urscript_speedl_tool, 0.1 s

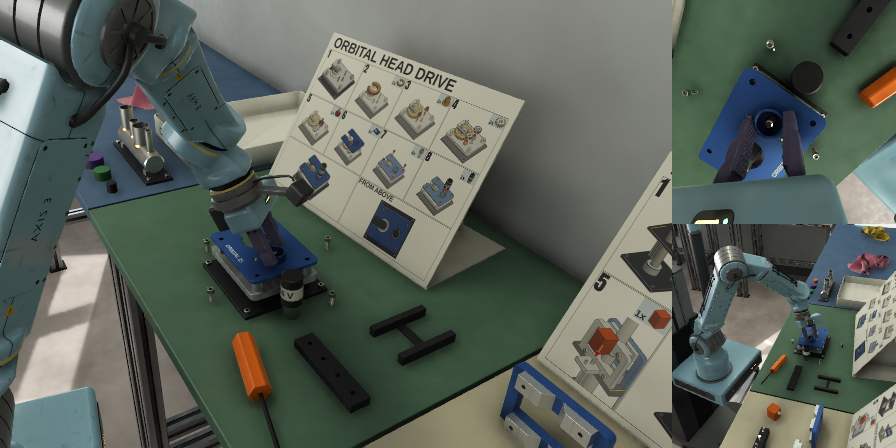R -65 470 683, 42 90 -8, -18 0 -98, 31. Base. Camera 542, 3 52 85, 100 -5 0

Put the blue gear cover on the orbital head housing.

speedl(in_tool([-0.004, 0.000, 0.009, 0.00, 0.00, 0.00]), a=5)
rq_move(255)
set_base([0.000, 0.000, 0.00])
